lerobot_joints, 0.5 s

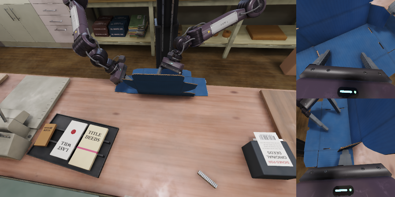R joints 7 56 -29 93 -61 2 13, 399 -227 847, 9 61 -79, 99 -14 0, 0. L joints 22 31 -81 103 0 -48 48, 370 -51 818, 46 -39 -80, -64 -77 0, 99. Torso joints 831. Base. Camera 908 -124 1390, -60 -4 -80, 3 100 -7
{"right_j1.pos": 7.4, "right_j2.pos": 56.1, "right_j3.pos": -29.2, "right_j4.pos": 92.7, "right_j5.pos": -61.4, "right_j6.pos": 2.1, "right_j7.pos": 13.1, "right_grip.pos": 0, "left_j1.pos": 22.4, "left_j2.pos": 30.9, "left_j3.pos": -81.4, "left_j4.pos": 102.5, "left_j5.pos": 0.1, "left_j6.pos": -48.4, "left_j7.pos": 48.3, "left_grip.pos": 90, "t1.pos": 830.9, "forward.pos": 0.0, "left.pos": 0.0, "turn_left.pos": 0.0}

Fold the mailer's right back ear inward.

{"right_j1.pos": 8.8, "right_j2.pos": 51.4, "right_j3.pos": -31.6, "right_j4.pos": 95.7, "right_j5.pos": -60.6, "right_j6.pos": -3.9, "right_j7.pos": 16.6, "right_grip.pos": 0, "left_j1.pos": 22.1, "left_j2.pos": 30.4, "left_j3.pos": -80.8, "left_j4.pos": 100.8, "left_j5.pos": -1.4, "left_j6.pos": -47.4, "left_j7.pos": 49.0, "left_grip.pos": 90, "t1.pos": 830.2, "forward.pos": 0.0, "left.pos": 0.1, "turn_left.pos": 0.0}
